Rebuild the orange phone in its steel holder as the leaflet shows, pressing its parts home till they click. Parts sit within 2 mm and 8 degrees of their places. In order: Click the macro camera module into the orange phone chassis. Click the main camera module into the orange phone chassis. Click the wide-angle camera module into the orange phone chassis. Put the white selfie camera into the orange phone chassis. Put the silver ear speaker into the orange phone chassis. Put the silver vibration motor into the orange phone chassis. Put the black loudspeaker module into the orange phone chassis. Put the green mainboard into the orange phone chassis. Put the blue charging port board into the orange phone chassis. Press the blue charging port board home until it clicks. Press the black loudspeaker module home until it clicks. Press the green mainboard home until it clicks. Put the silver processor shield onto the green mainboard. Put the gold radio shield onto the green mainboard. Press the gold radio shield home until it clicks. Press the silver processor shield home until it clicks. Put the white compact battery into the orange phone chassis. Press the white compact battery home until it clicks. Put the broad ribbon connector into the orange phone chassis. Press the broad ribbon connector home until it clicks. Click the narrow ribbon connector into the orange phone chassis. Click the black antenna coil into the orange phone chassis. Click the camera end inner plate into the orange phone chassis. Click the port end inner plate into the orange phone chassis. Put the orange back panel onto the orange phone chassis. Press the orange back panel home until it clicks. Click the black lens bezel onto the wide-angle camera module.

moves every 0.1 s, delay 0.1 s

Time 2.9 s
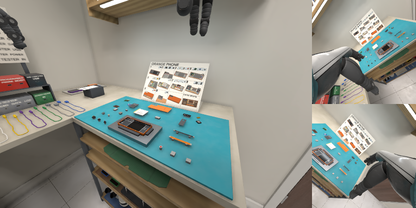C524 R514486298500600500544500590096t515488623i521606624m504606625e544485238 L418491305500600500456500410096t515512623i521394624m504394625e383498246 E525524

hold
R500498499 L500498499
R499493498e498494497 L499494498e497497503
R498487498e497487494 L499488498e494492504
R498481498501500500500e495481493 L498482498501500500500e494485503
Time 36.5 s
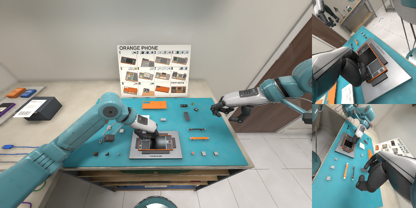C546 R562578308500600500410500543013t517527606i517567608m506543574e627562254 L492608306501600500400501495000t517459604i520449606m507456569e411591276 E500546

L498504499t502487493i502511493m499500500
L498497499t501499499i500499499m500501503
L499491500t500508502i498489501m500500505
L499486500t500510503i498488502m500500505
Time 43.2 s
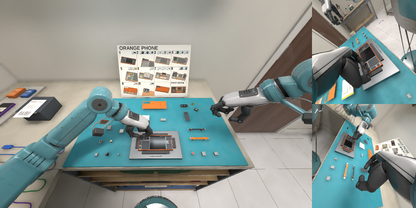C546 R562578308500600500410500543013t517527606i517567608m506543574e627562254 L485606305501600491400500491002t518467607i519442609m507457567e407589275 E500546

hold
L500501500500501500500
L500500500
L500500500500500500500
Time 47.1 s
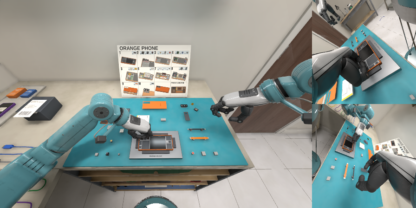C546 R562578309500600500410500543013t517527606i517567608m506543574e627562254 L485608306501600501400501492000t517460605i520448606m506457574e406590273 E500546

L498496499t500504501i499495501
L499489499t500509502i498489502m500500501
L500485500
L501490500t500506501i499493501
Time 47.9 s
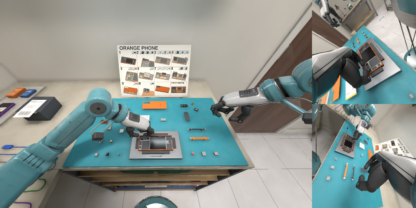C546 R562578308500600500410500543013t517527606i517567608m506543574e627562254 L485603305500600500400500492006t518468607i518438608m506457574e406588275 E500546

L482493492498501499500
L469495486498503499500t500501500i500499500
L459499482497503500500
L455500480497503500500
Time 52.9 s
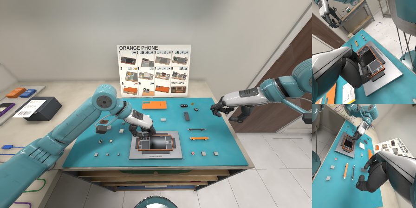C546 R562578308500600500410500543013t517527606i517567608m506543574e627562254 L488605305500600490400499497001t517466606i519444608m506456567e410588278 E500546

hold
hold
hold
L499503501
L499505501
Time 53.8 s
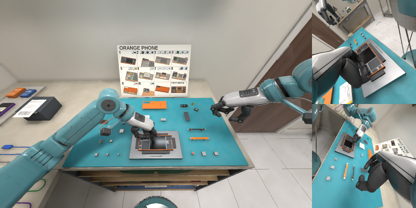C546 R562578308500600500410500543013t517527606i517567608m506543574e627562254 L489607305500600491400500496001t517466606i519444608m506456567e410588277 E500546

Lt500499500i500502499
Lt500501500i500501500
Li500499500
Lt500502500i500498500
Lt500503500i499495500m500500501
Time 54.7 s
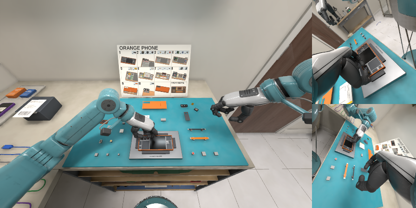C546 R562578308500600500410500543013t517527606i517567608m506543574e627562254 L489607305500600491400500496006t517469606i518439608m506457569e410588277 E500546

hold
Lm500500502
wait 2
L500499500
L500497500501500500500t500498500i500503499
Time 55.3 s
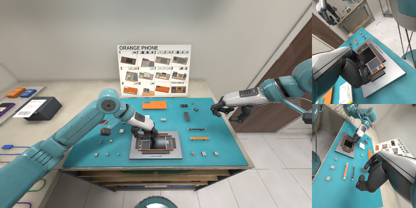C546 R562578308500600500410500543013t517527606i517567608m506543574e627562254 L489607305500600491400500496006t517468606i518438608m506457574e410588277 E500546

L500497500502500500500t500495500i501506499
L499499499503500500500i501505500
L499500499504500500500i500505500
L500500499504500500500i500505500
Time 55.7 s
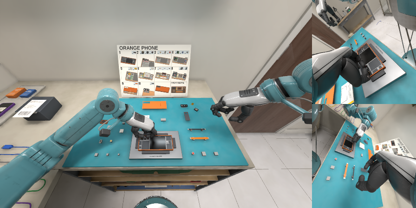C546 R562578308500600500410500543013t517527606i517567608m506543574e627562254 L489606305500600494400500496000t517464606i519443608m506457574e410588277 E500546

L500500499504500500500t500499500i500505500
L499501499504500500500t500499500i500505500
L499503499t500498500
L500505500t500496500i500502499
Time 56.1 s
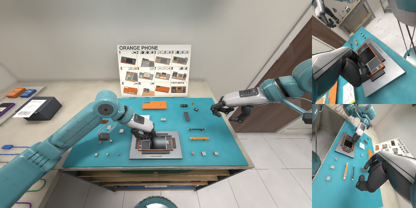C546 R562578308500600500410500543013t517527606i517567608m506543574e627562254 L488606305500600500400500496000t517462606i519448608m506457574e408589276 E500546

L500506500t500496500
L500508500t500498500
L500510500t501497498i501504498m500500499
L500511500m500500498
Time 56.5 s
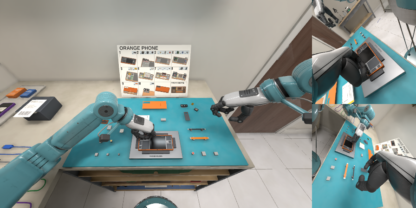C546 R562578308500600500410500543013t517527606i517567608m506543574e627562254 L489608305501600501400501496000t517461606i519448607m506457574e408589275 E500546

L500511500
L499508500
L498502499t500500501i499499501
L499495499t500505502i499492502m500500501
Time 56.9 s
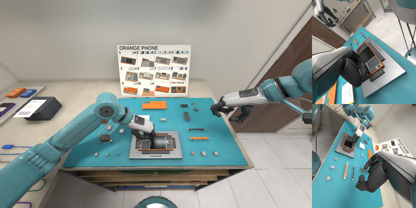C546 R562578308500600500410500543013t517527606i517567608m506543574e627562254 L489608306501600501400501496000t518461604i520450605m506457572e408589275 E500546

L499489500t500508503i498488502m500500502
L500485500t500507501
L500490500
hold
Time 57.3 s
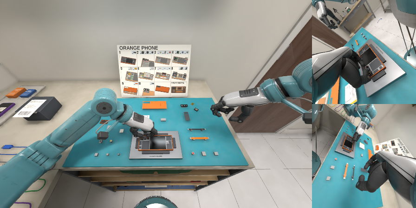C546 R562577308500600500410500543013t517527606i517567608m506543574e627562254 L488603305500600500400500496006t518468606i518438608m506457574e408587277 E500546

hold
hold
L492496500
L481492499499500500500
L466494499497500500500e477495487
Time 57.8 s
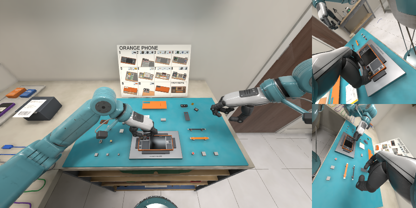C546 R562578308500600500410500543013t517527606i517567608m506543574e627562254 L486602305500600500400500497006t518468606i518438608m506457574e405586276 E500546

L454498499496501500500
L449500499496501500500
L449501499497500500500
L453506499497500500500
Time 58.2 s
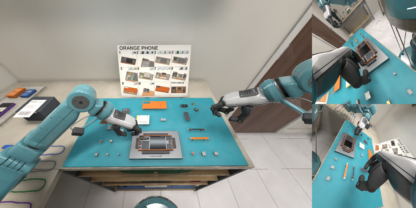C546 R562578308500600500410500543013t517527606i517567608m506543574e627562254 L470601305501600496400501497006t518468606i518438608m506457574e395584270 E500546

L459511499497500501500
L472516499
L485518499498500500500
L494512500
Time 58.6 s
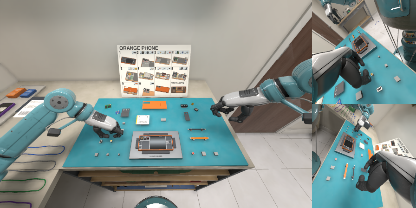C546 R562578308500600500410500543013t517527606i517567608m506543574e627562254 L453605304501600492400500497006t518468606i518438608m506457574e385580260 E500546

hold
L500501500
hold
L501501500
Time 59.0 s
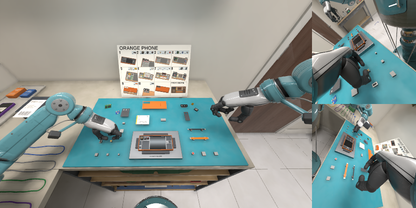C546 R562578308500600500410500543013t517527606i517567608m506543574e627562254 L452608304501600491400501497006t518468606i518438608m506457574e384581258 E500546

L501504500500502501500
L501508500
L500510500
L500509500500501500500
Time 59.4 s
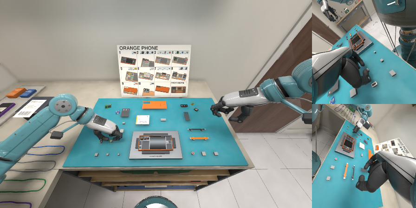C546 R562578308500600500410500543013t517527606i517567608m506543574e627562254 L452611304500600491400500499006t518468606i518438608m506457574e385581258 E500546

L500505500
hold
hold
Lt500495500i500505500
hold
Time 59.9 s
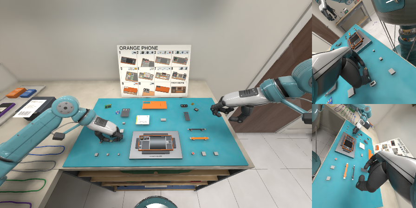C546 R562578308500600500410500543013t517527606i517567608m506543574e627562254 L452612304500600491400500500005t518468606i518438608m506457574e385582258 E500546

Li501505500
Li501505500
Lt500499500i501505500
Lt500499500i500505500
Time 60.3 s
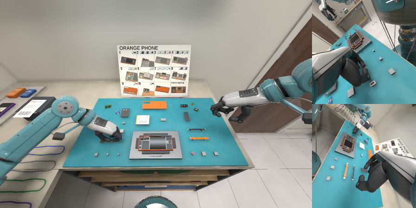C546 R562578308500600500410500543013t517527606i517567608m506543574e627562254 L452612304500600491400500500000t518464606i519444608m506457574e385582258 E500546

Lt500502499i500501499
Lt500500498i500502498m500500498
Lm500500497
Lt500497499i500503499m500500497
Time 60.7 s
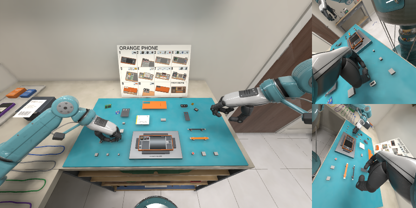C546 R562578308500600500410500543013t517527606i517567608m506543574e627562254 L452612304500600491400500500000t517465605i519446607m506457573e385582258 E500546

Lm500500497
Lm500500497
Lm500500497
L500498500m500500497
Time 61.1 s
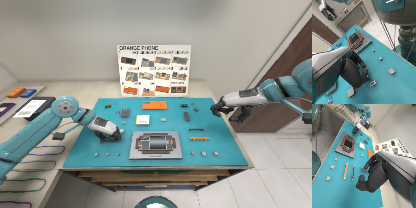C546 R562578308500600500410500543013t517527606i517567608m506543574e627562254 L452612304500600491400500500000t517465606i519446608m507456569e385582258 E500546

L500494500
L501484500
L501472500500499500500
L512471497501498500500
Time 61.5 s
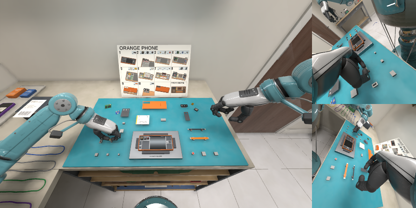C546 R562578308500600500410500543013t517527606i517567608m506543574e627562254 L452608304500600491400500500000t517465606i519446608m507456567e385581259 E500546

L530480492500497500500
L544490489
L550496488500497500500
L550500488
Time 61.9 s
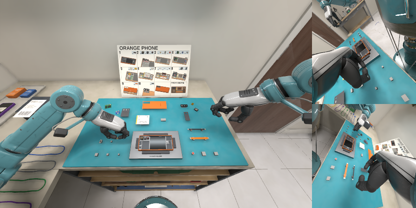C546 R562578308500600500410500543013t517527606i517567608m506543574e627562254 L465600301500600491400499496000t517465606i519446608m507457567e389581266 E500546

L547504488500497499500
L537510491
L523516494
L511516497500499500500
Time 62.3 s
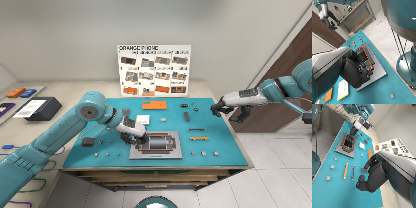C546 R562578308500600500410500543013t517527606i517567608m506543574e627562254 L483603296500600491400499493000t517465606i519446608m507457567e402587272 E500546

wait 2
L500500500
hold
L500501500
L500503500500501500500
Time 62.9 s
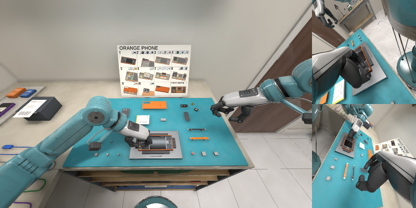C546 R562578308500600500410500543013t517527606i517567608m506543574e627562254 L485606296500600491400499492000t517465606i519446608m507457567e403589272 E500546

L500504500
L500504500
hold
hold
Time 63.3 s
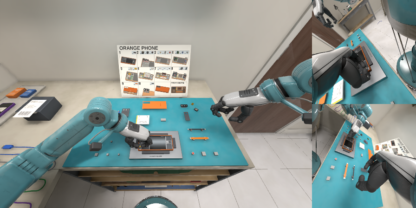C546 R562578308500600500410500543013t517527606i517567608m506543574e627562254 L485608296500600491400499493000t517465606i519446608m507457567e403590271 E500546

hold
Lt500499500i500501499
Lt500501500i500501500
Li500499500
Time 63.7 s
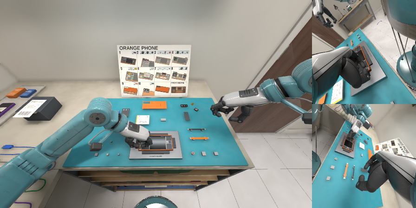C546 R562578308500600500410500543013t517527606i517567608m506543574e627562254 L485608296500600491400499493000t517465606i519446608m507457567e403590271 E500546

Lt500502500i500498500
Lt500503500i499496500
Lt500502500i499494500m500500502
Lt500500501m500499504
